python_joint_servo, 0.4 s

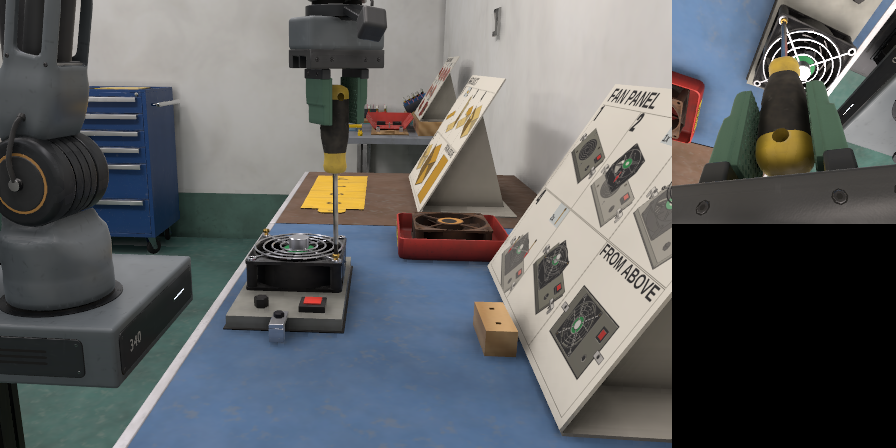R joints 8 2 99 1 79 47, 442 -49 234, 0 1 -100, -81 -58 -1, 31. Torso joints 398. Base. Camera 503 -768 288, -8 97 -25, 100 9 1
arm.servo_j([0.134, 0.039, 1.733, 0.012, 1.371, 0.815])
arm.gripper.move(0.031)
torso.move(0.398)
base.move(0.000, 0.000, 0.000)

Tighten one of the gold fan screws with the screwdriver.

arm.servo_j([0.125, 0.041, 1.743, 0.004, 1.358, 1.259])
arm.gripper.move(0.022)
